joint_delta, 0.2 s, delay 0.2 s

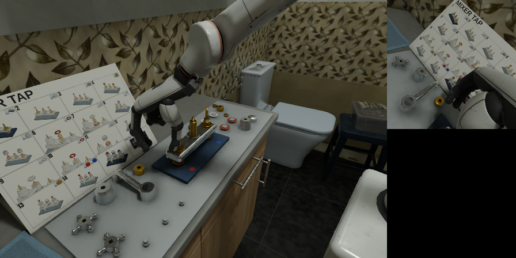R joints -18 12 115 17 20 -36, 605 228 109, 0 -1 -100, 87 49 0, 53, tips 21 29 177, 33 102 178, 9 104 178, -14 58 93, -30 55 84. Torso joints 520. Base. Camera 192 515 453, 60 -61 -52, -72 -69 -2

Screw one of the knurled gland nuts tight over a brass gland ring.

R473611411505462534497t500502500i500501500m500497500r500500500l500500500 B500500500
